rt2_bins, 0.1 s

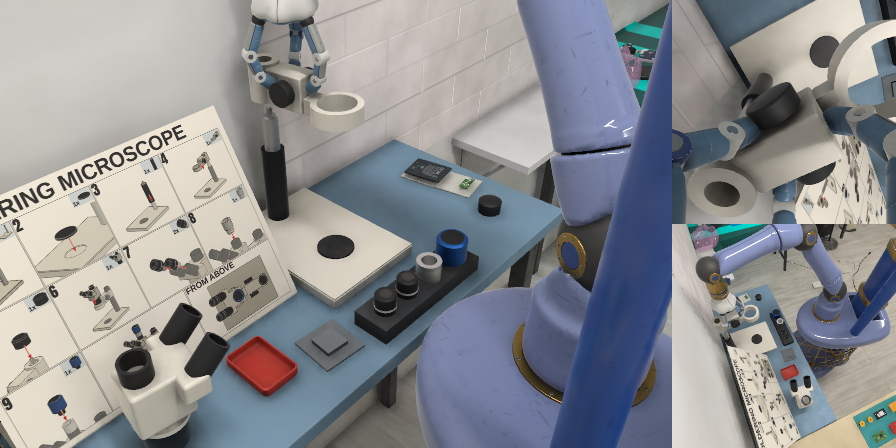R 546 123 287, 1 0 -100, -77 64 -1, 48, tips 0 -28 145, 35 19 146, -24 14 145. Base. Camera -267 510 678, 70 -40 -59, -50 -86 -2

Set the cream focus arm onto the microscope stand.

0 128 128 126 128 127 126 196 128 128 128 128 128 128 128 128 128 128 128 128
